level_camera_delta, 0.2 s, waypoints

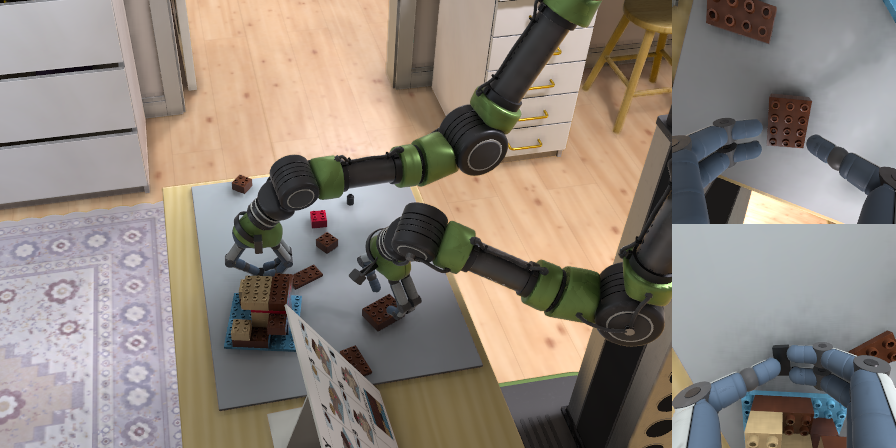R -142 1186 1124, 0 100 0, 99 0 10, 6, tips 0 -12 128, 12 11 130, -12 12 130. L 90 1149 1024, 0 100 0, -59 0 81, 40, tips 0 30 130, 12 -28 131, -12 -28 131. Base. Camera 1200, 0 68 73, 100 0 0

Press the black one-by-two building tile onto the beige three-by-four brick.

R500486500500500500494t500503498i500498499m500498499 L500500500500500500501t500500500i500499500m500499500 B500500500
